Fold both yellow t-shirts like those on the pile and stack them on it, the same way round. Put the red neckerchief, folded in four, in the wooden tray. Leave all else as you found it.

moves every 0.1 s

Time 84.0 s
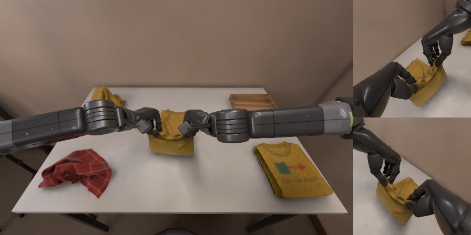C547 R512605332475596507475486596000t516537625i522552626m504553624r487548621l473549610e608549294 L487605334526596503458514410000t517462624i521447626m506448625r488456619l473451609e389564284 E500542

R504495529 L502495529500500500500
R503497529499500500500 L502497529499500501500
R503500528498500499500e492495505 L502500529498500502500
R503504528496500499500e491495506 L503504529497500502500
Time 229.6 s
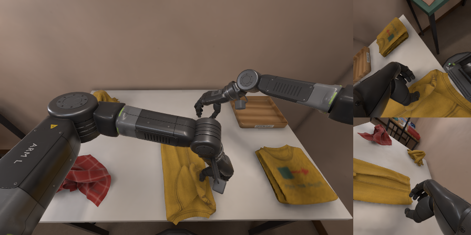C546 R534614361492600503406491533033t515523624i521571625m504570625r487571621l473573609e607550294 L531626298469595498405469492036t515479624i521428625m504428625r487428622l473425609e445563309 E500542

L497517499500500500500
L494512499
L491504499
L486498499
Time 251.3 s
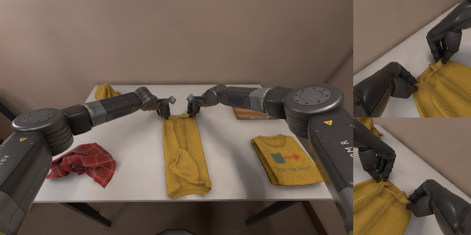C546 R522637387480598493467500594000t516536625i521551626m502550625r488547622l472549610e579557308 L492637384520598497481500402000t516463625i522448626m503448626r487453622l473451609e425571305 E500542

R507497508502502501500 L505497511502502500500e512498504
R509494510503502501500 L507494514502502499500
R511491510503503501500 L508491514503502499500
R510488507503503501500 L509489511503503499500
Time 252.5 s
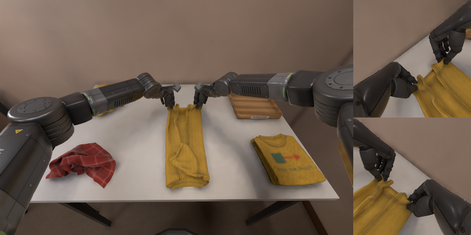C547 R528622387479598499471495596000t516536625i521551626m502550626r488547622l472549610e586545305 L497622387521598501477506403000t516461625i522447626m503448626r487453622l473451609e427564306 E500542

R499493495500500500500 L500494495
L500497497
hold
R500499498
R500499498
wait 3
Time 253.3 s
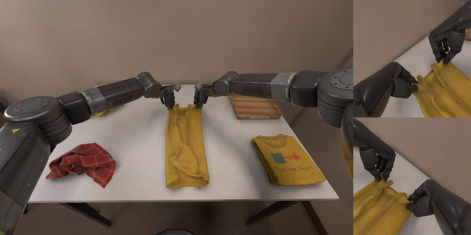C547 R528621387479598499471495596000t516536625i521551626m502550626r488547622l472549610e587544304 L498621386521598501477506403000t516461625i522447626m503448626r487453622l473451609e426563306 E500542

hold
R500496496 L500495495
R500492492e506496497 L500491492
R500486487e511493495 L499486487e491490499
R499482483e513490493 L500483483e489488498
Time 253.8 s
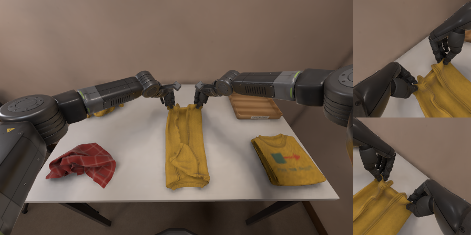C547 R528619385479598499471495596000t516536625i521551626m502550626r488547622l472549610e590542303 L498619384521598501477506403000t516461625i522447626m503448626r487453622l473451609e424561306 E500542

R500480479e516490491 L500480479e487488497
R500480476e518489490 L500480477e487489496
R500482474 L499482475
R500484474 L500485474
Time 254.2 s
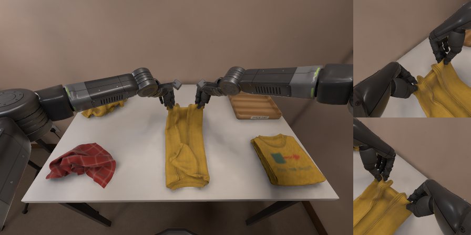C546 R528611376479598499471494596000t516536625i521551626m502550626r488547622l472549610e597537299 L498611375521598501477506403000t516461625i522447626m503448626r487453622l473451609e417557304 E500542

R500488473501500500500 L500487473
R500489472502500501500 L500489472502501499500
R500491470503501501500 L500491469503501499500
R500492469503501501500e517495487 L500493468503501499500e484497492
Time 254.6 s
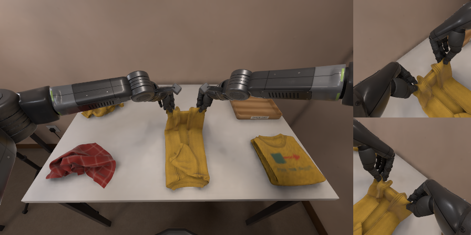C546 R528607366478598501472492596000t516536625i521551626m502550626r488547622l472549610e604533294 L498607365522597503477508403000t516461625i522447626m503448626r487453622l473451609e411555301 E500542

R500493468503501501500e517497487 L500493468503501499500
R500495468503500501500 L500494468503501499500
R500497469503500501500 L500497469503501499500
R500500469503500501500 L500500469503500499500
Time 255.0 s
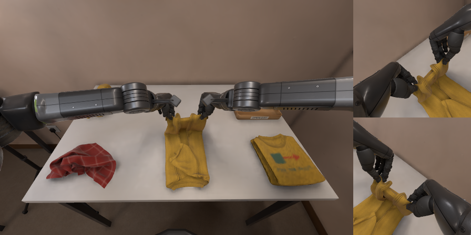C546 R528605353477597507473487595000t516536625i521551626m502550626r488547622l472549610e611534289 L498605352524597508476514404000t516461625i522447626m503448626r487453622l473451609e405555298 E500542

R500502469 L500502469503500499500
R500505469502500501500e512509491 L500504469
R500508469502500501500 L500508469502501500500e495506496
R500511470502500501500 L500511470502500500500
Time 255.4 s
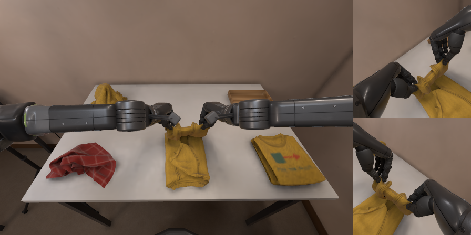C546 R529607341475596511474483595000t516536625i521552626m501550626r488547622l472549610e617538285 L498607340524596511476517405000t516461625i522447626m503448626r487453622l473451609e402558296 E500542

R500512471502500500500 L500512470502500500500
R500514471502500500500 L500514470502500500500
R500513473503500501500 L500514473502500499500
R500514474 L500515474502500499500
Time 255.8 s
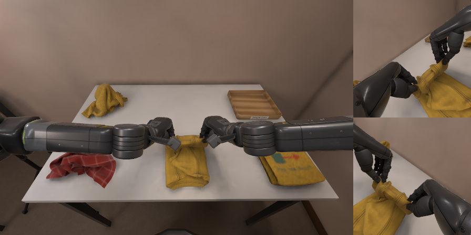C546 R529612330475596514474479594000t516536625i521552626m501550626r488547622l472549610e620546283 L498612328525596514476521405000t516461625i522447626m503448626r487453622l473451609e401564294 E500542

R500516475502500501500 L500516475503500499500e500515497
R500518475502500500500 L500517474
R500519476503500500500e502520498 L500519475503500500500
R500519478503500501500e501518498 L500520477503500500500
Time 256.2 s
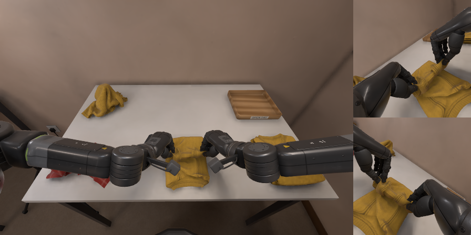C546 R529619320474595517474476594000t516536625i521552626m501550626r488547622l472549610e622553281 L498619319526595518476524406000t516461625i522447626m503448626r487453622l473451609e401571293 E500542

R500520480502500501500e501520497 L500520480
R500518483502500501500e500519497 L500517483502500499500
R500515487e500516498 L500515487
R499510491 L500511490
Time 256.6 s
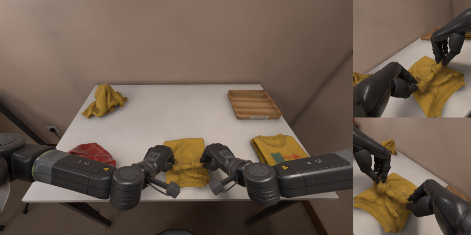C546 R529627314473594520474473593000t516536625i521552626m501550626r488547622l472549610e623561280 L498627312527594521476527407000t516461625i522447626m503448626r487453622l473451609e402578291 E500542

R499505495501500500500
L499501498
hold
hold
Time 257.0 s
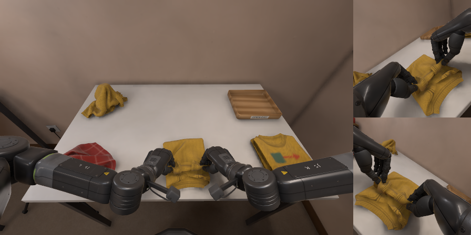C546 R529628312473594521474472593000t516536625i521552626m501550626r488547622l472549610e623562280 L498628311527594521476527407000t516461625i522447626m503448626r487453622l473451609e402580291 E500542

hold
hold
L499499501
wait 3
R500496503 L500496503
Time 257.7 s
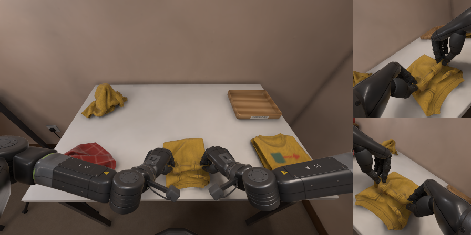C546 R529628312473594521474472593000t516536625i521552626m501550626r488547622l472549610e623562280 L498628311527594521476527407000t516461625i522447626m503448626r487453622l473451609e401579291 E500542

R500492506 L500493507
R500487512499500500500 L500488512
R500484516 L499485516499500500500
R499481520499500499500 L499481522e497479505
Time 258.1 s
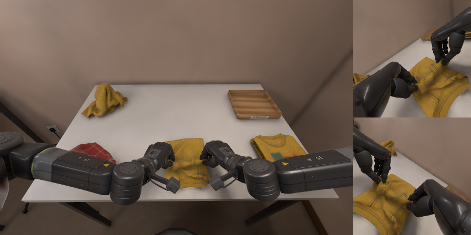C546 R529624317473594520474473593000t516536625i521552626m501550626r488547622l472549610e623558280 L498624316527594520476527407000t516461625i522447626m503448626r487453622l473451609e401576292 E500542

R499480522499500499500 L499480524499500500500
R499480525e497478505 L499479526499500500500
R500482525499500500500 L499482526498500500500
R500483527498500500500 L499483528
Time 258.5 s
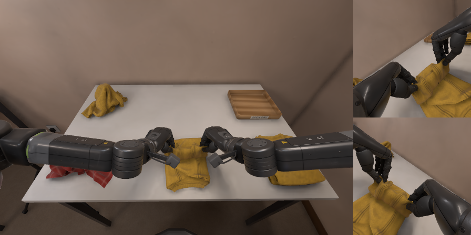C546 R529618325473595519474474593000t516536625i521552626m501550626r488547622l472549610e621551282 L498618325526595519476525406000t516461625i522447626m503448626r487453622l473451609e400568294 E500542

R499485529 L499485530499500501500
R499486532499500499500 L499486533499500501500e505482506
R499486536498500499500 L500486537498500500500
R500487539498500499500e485480512 L500487539498500500500
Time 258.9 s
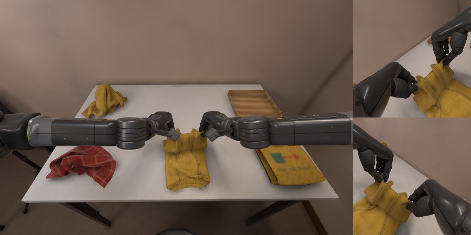C546 R528612338474595516474477594000t516536625i521551626m501550626r488547622l472549610e618544285 L498612338525595517476523406000t516461625i522447626m503448626r487453622l473451609e401561296 E500542

R500488539e482480513 L499488539498500500500
R500488538499501499500e483483512 L499489537
R499488534498500499500e483485512 L499488534499500501500
R499491528e485488509 L500492527499500501500
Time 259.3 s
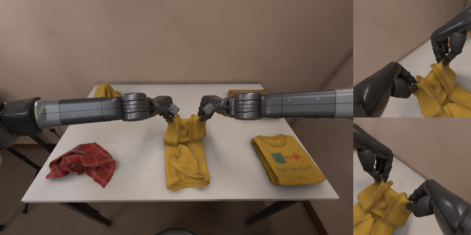C546 R528608355475596513473481594000t516536625i521551626m501550626r488547622l472549610e611537290 L498608355525596513475520405000t516461625i522447626m503448626r487453622l473451609e405556298 E500542

R500494521499500500500e486489508 L499494521499500500500
Re493495504
R500499498501501500500 L499499498
R500506482503500500500 L500505482502500500500
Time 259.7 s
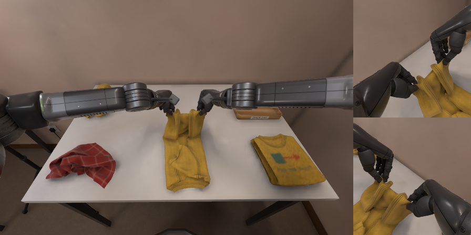C547 R528607360475596512474482595000t516536625i521551626m501550626r488547622l472549610e608534291 L498607360525596512475518405000t516461625i522447626m503448626r487453622l473451609e407555299 E500542

R500510470504500501500 L500509470504500499500
R501512463504500501500 L500512464504500499500
R500513462503500501500 L500513462504500499500e490515492
R500513465503500501500 L500514464504500499500e493514493
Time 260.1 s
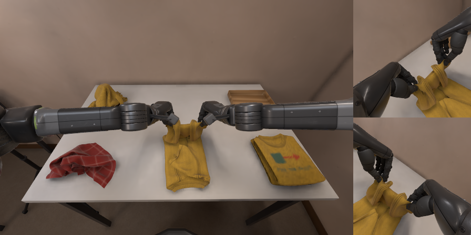C546 R528611348474595517474476594000t516536625i521551626m501550626r488547622l472549610e616543287 L498611347526595517476524406000t516461625i522447626m503448626r487453622l473451609e403561296 E500542

R500513468503500501500 L500514467503500499500
R500513469504500501500 L500514469503500499500
R500514469504500501500e508519492 L500514470503500499500
R500515469503500501500 L500514470503500499500
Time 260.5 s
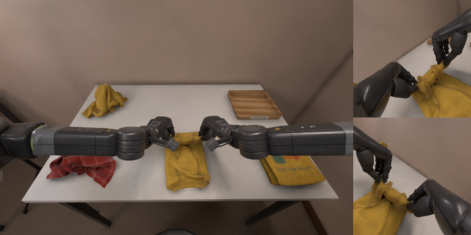C546 R529617335473594522474471592000t516536625i521551626m501551626r488547622l472549610e620552283 L498617335527594522476529407000t516461625i522447626m503448626r487453622l473451609e400568293 E500542

R500515471503500501500 L499514471503500499500
R500516471504500501500 L499516471504500499500e498519493
R500516471504500501500 L500517472504500499500e501519494
R500515474503500501500 L501515475504500499500
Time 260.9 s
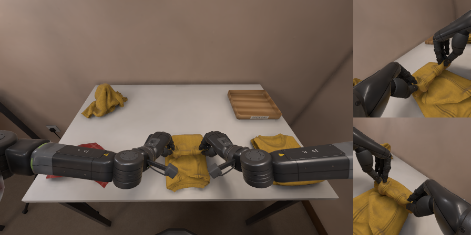C546 R529623324472592527475466591000t516536625i521552626m501551626r488547622l472549610e623560280 L498623324529592527477534409000t516461625i522447627m503448626r487453622l473451609e400576291 E500542

R500513478503500501500 L500513479503500500500m502513493
R500511483503499501500 L500510483502500500500
R500507488 L500507489502500499500
R500504493 L500504493
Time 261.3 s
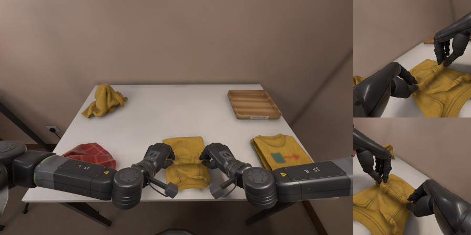C546 R529628317470591530475463589000t516537625i521552626m501551626r488547622l472549610e624566278 L498628317530591530477537410000t516461625i522447626m505448626r487453622l473451609e400582288 E500542

hold
hold
hold
hold
R500498500497500499500t505542477 L500499500497500501500t505458476
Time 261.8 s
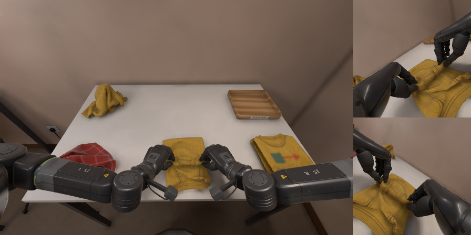C546 R529629316470591529475463589000t516537625i521552626m501551626r488547622l472549610e624567277 L498628317530591530477537410000t516461625i522447626m505448626r487453622l473451609e400583288 E500542

R499497500494500499500t503530486i499484493m503494496r499506501l499505501e497489506 L500498500494500502500t503471485i498517492m499505496r500494500l498494501
R499496500493500498500t500505497i500506500m502509499r499514501l498513501 L500497500493500502500t500496496i499498498m499491499r500487501l498485502
R499497499493500498500t499487500i499518500m502514499r499526502l499520500 L499496500493500502500t499515500i499484500m499485500r499478500l499479501
R499497499492500498500t498483500i499519500m501518499r500518500l501521499 L500496500492500502500t499520500i499482499m500486499r500484500l501482500
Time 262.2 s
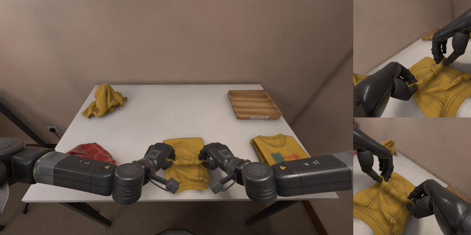C546 R529628316473594520474473593014t516533624i521562626m503561625r487565623l471565610e623563279 L498628316527594521476528407012t516465623i521439626m504438625r487437622l471434610e400580290 E500542

R499497499492500498500t499481500i498517498m501516499r501508498l502513499 L500497499492500502500t499522501i499482499m500485500r501492499
R500497500493500497500t500492500i500507499m500509500r501504498 L500497499492500502500t500509500i500493499m500492500r501494499l501495499e503488507
R499497500493500497500t500499500i500501499m500502500 L500497499493500502500m500496501
R499497499492500498500r500503500 L500497500493500502500t500498500r500496500
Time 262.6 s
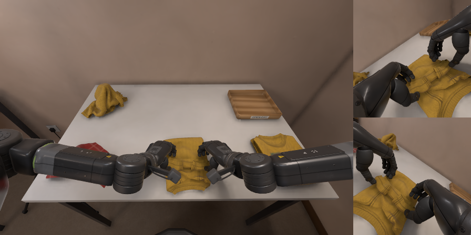C546 R529627316476596511473482595038t515520624i521573625m504573625r488572621l472574610e622558282 L498627316525596512476518405038t515480624i521427625m504427625r488429621l472426609e401575292 E500542

R499497499492500498500 L500497500493500502500i500501500
R500497499493500498500 L500497500492500502500
R499497500493500498500 L500497499492500502500
R499497500493500498500e495486506 L500497499493500502500
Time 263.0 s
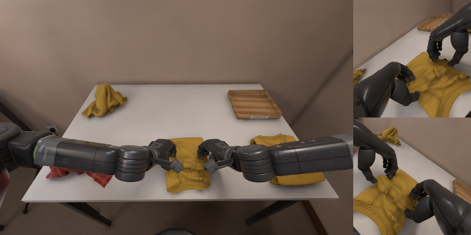C546 R529626315478598501473493596036t515521624i521572625m504572625r487572621l473574610e620554284 L498626316522598501475507403036t515478624i521428625m504428626r488428622l472426609e402572294 E500542

R499497499493500498500 L500497499493500502500
R500497499
R500498499498500499500
hold
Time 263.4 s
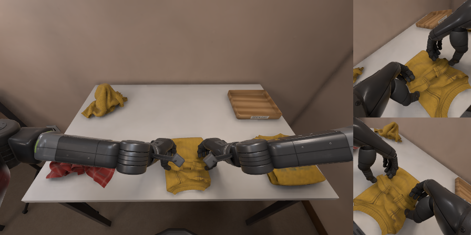C546 R529626315480598494473500596036t515521624i521572625m504572625r487572621l473574610e619550285 L498626315520598495475500403036t515478624i521428625m504428626r488428622l472426609e403570295 E500542

hold
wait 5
R500498501499500500500 L500497500498500500500
R499497502497500499500 L500496501496500501500
R499495505495500498500 L500495504495500502500
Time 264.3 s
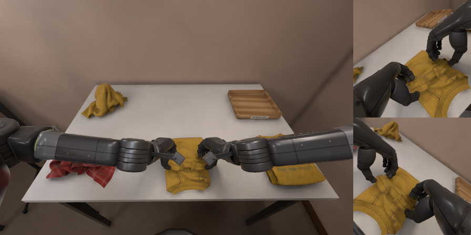C546 R529625316480598492473502596036t515521624i521572625m504572625r487572621l473574610e618549286 L498625316520598492475498403036t515478624i521428625m504428626r488428622l472426609e403569295 E500542

R499494506493500497500 L500494506493500502500e504487505
R500493508490500497500 L500493507491500502500
R499492509489500497500 L500492508490500503500
R499492508490500497500 L500493508490500503500
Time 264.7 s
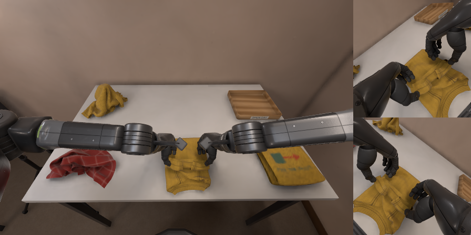C546 R529624319484597480474515595036t515521624i521572625m504572625r487572621l473574610e614542288 L498624318516597481476485404035t515478624i521428625m504428626r488428622l472426609e405565297 E500542

R499492507492500498500e489483506 L500492507491500502500
R499494505494500499500 L500494504493500501500
R499495503496500499500 L500495503495500501500
R500497501497500499500
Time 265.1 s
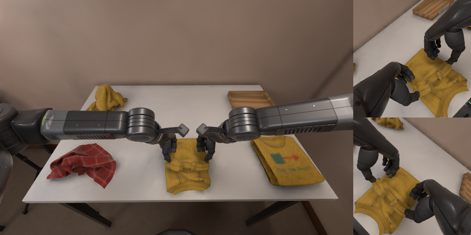C546 R529622321486595471474525593036t515521624i521572625m504572625r487572621l473574610e611538290 L498622320514595471476475406035t515478624i521428625m504428626r488428622l472426609e407562299 E500542

hold
hold
hold
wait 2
R498500501499500501500 L501499501499500499500
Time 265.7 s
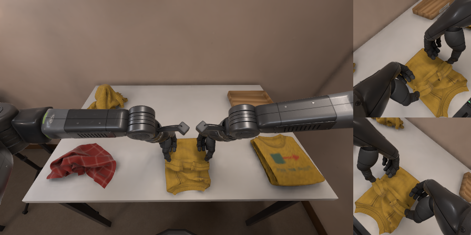C546 R529621321487594470474526593036t515521624i521572625m504572625r487572621l473574610e611537290 L498622321514594470476474406035t515478624i521428625m504428626r488428622l472426609e407562299 E500542

R496501504496499503500 L502499504496501497500
R493502506493499504500 L504500506494501495500
R492502508491499506500 L504502507491501494500
R493504506490499507500 L504504506490501492500
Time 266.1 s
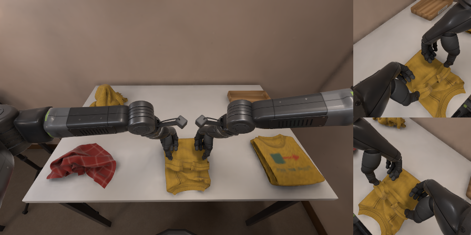C546 R527622323483591463472531591036t515521624i521572625m504572625r487572621l473574610e609539292 L500622322518592464474470408035t515478624i521428625m504428626r488428622l472426609e407563299 E500542

R496506504490499508500 L503506504490501492500
R498510499493499505500 L501509499493501495500
R499511496 L500511495
R499511493 L500511493
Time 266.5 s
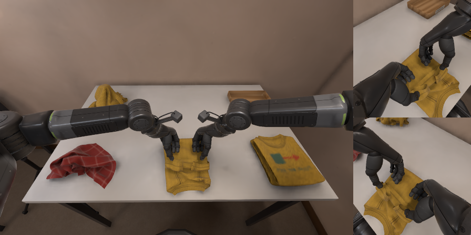C546 R525625323476585452468539586036t515521624i521572625m504572625r487572621l473574610e609544293 L501625323525585453469461413035t515478624i521428625m504428626r488428622l472426609e406567298 E500542

R500509494 L500509493
R500505496 L499505496
hold
hold
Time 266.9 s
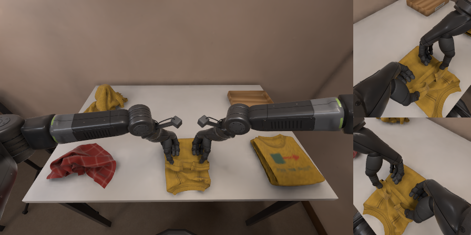C546 R525629322476585453468539586036t515521624i521572625m504572625r487572621l473574610e609545293 L501628321525585453469461413035t515478624i521428625m504428626r488428622l472426609e406569297 E500542

hold
R500499496 L500499497
R500498494 L500499494
R500498490e503496498 L500499490
R500498488e502496498 L500499487e497498500
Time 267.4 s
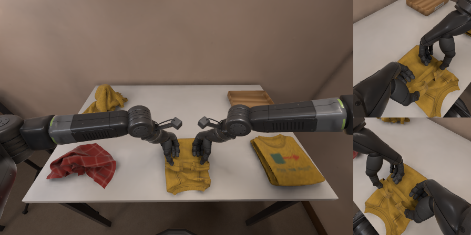C546 R525628320476585453468539586036t515521624i521572625m504572625r487572621l473574610e610544292 L501628319525585453469461413035t515478624i521428625m504428626r488428622l472426609e406569297 E500542

R500499485e504497497 L500499485
R500498484e505498496 L500498484
R500500482e503499497 L500500482
R499498483 L500499483
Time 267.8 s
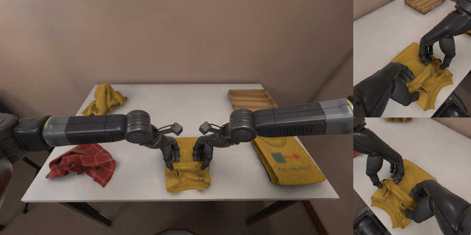C547 R525628313476585453468539586036t515521624i521572625m504572625r487572621l473574610e612543291 L501627313525585453469461413035t515478624i521428625m504428626r488428622l472426609e404568296 E500542

R499499482 L500499482
R500500482 L500500482
R500500482 L500500482
R500500482 L500501482
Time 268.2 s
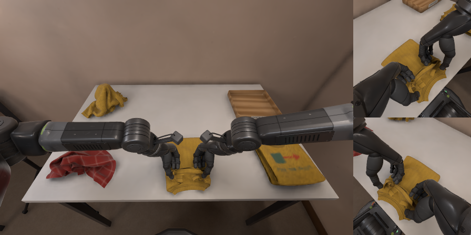C546 R525628307476585453468539586036t515521624i521572625m504572625r487572621l473574610e613543289 L501628306525585453470461413035t515478624i521428625m504428626r488428622l472426609e403569295 E500542

R500500482 L500501482
R500500483 L500501483
R500500483 L500501483
R500501482 L500501483
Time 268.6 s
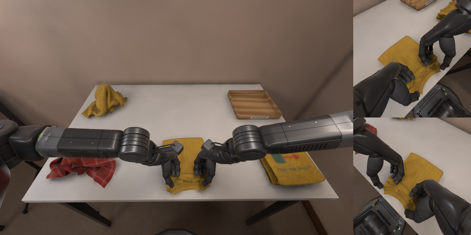C546 R525628300476585453468539586036t515521624i521572625m504572625r487572621l473574610e615545288 L501629299525585453469461413035t515478624i521428625m504428626r488428622l472426609e403571294 E500542

R500501482e502502498 L500501482
R500501482e503501498 L499501482
R500500484 L499501484
R499500486 L500501486e500500500
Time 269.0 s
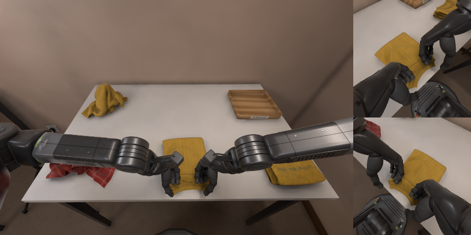C546 R525629294476585453468539586036t515521624i521572625m504572625r487572621l473574610e616545287 L501629293525585453469461413035t515478624i521428625m504428626r488428622l472426609e402572294 E500542

R499500489 L500500489
R500500493 L500500492
R500500496 L500500495
hold
